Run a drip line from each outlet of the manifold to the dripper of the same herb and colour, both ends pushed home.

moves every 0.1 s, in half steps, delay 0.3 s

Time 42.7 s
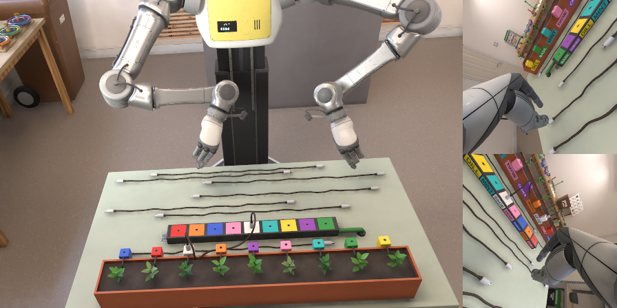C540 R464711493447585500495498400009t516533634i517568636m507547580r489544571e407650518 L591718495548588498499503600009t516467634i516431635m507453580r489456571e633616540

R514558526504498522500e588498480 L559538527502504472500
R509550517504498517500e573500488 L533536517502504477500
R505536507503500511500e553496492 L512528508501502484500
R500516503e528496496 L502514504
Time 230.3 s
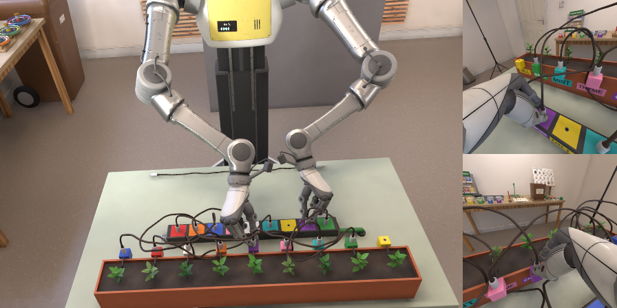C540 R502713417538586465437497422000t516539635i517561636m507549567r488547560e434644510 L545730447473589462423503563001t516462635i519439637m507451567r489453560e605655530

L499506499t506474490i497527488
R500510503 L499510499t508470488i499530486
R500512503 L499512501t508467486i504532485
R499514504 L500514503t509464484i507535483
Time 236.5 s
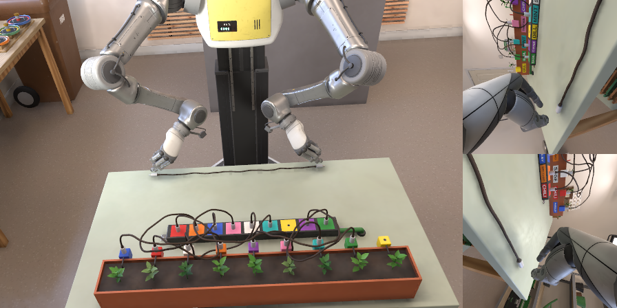C540 R419733515419558502498500400009t516533635i516569636m507547580r489544571e402645518 L563733518581559500500500600009t516467635i516431635m507453580r489457571e578645513

R503522503 L500524503
R500518503 L500520503
R499512501 L500512500
R499510501 L501510501
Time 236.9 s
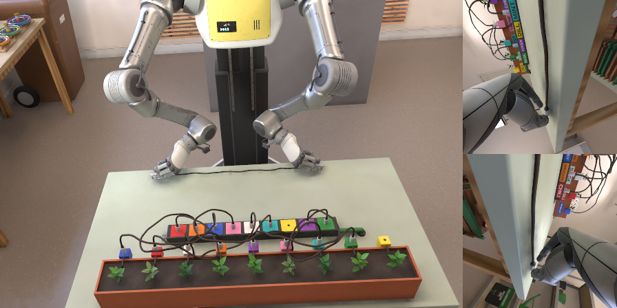C540 R419741515411546502498500400009t516533635i516569636m507547580r489544571e413650516 L563741517589546502498500600009t516467635i516431635m507453580r489457571e567650514

Rt501505500i501495500 Lt501495499i500503500
Rt501507500i501494500 Lt501493499i500504500
Ri501493500 Li501505500
Rt501509499i501491499 Li501506500
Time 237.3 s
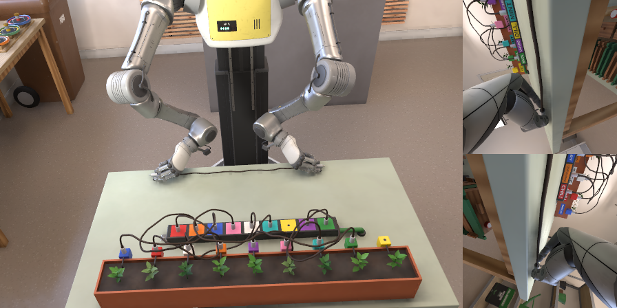C540 R419742515411545502498500400009t516533635i516569636m507547580r489544571e413651517 L563742517589546501499500600009t515468635i516431635m507453580r489457571e567651514

Rt502511499i502490499 Lt501492499i501507499
Rt502512498i502488498 Li501508499
Rt502510498i502489498 Lt501492499i501509499
Rt503518495i503483495m500500499r500500499 Lt501491499
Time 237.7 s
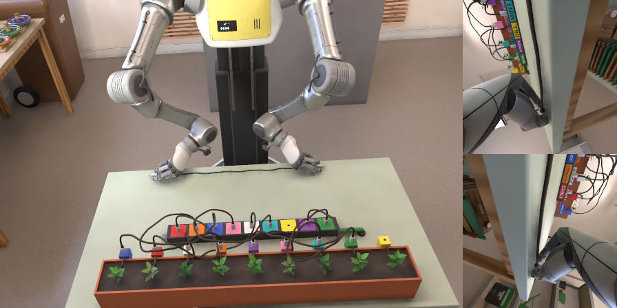C540 R419742515411545501498500400007t516533636i516567637m507547580r489544571e413651517 L563742517589546501499500600008t515467635i516433636m507453580r489457571e567651514

Rt503526491i504476491m500500496r500500497 Lt502490499i502511499
Rt504531488i505472488 Lt502489498
Rt504530489i505474489m500500497r500500497 Lt502488498
Rt504529489m500500497r500500497 Lt502489497i502512497
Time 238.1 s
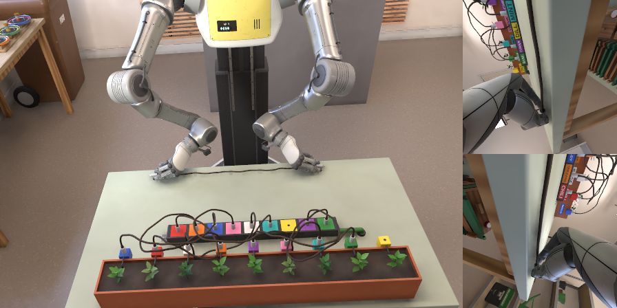C540 R419742515411545502498500400002t516536636i517562637m507547580r489544570e413651517 L563742517589546501499501600006t516467636i516435637m507453580r489457571e567651514

Rt504529489m500500497r500500497 Lt502481495i503520494m500500498r500500498
Rt504529489m500500497r500500497 Lt503473491i505528490m500500496r500500497
Rt504529489m500500497r500501497 Lt503471489i505529488r500500497
Rt504529489m500500497r500501497 Lt504471490m500500497r500500497
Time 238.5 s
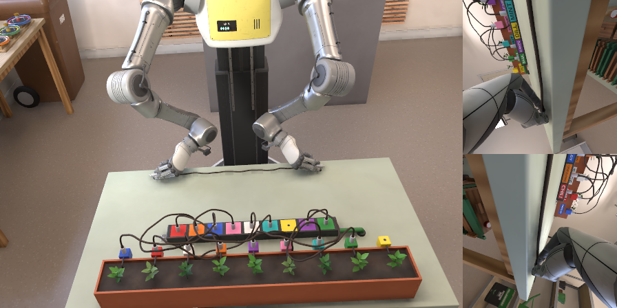C540 R419742515411545501498500400000t516537636i517560636m507547575r489544566e413651517 L563742517589546501499500600004t516465636i517437637m507453580r489457571e567651514

Rt504529489m500500497r500501497 Lt504472490m500500497r500500497
Rt504529489m500500497r500501498 Lt503472490m500500497r500500497
Rt504529489m500501497r500501499 Lt503472490m500500497r500499497
R503502503498502493500t504535485i506469485r500501499 L506500503500498506500t504466486i506533485m500500497r500499497
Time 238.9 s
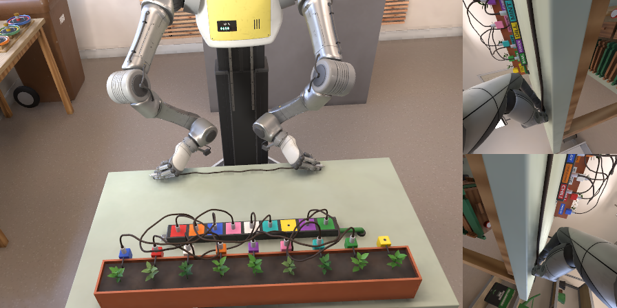C540 R419742515411545501498500400000t516537636i517560636m507547571r489545562e413651517 L563742517589546501499500600001t516464636i517441637m507453575r489456567e567651514

R510488501495504487500t505536485i507467484 L513482501502498513500t505464485i507534484m500500497r500499497
R521466498489508479500t505536485 L524452498500500521500t505465485i507535483m500500497r500499497
R532440497483514474500t505536485e482454487 L535422494498500528500t504468487i506531486m500499497e574406478
R541428497482518470500t503528489i505473488r500501500e496438478 L544408494499500534500t504466485i506533484r500499499e590384482
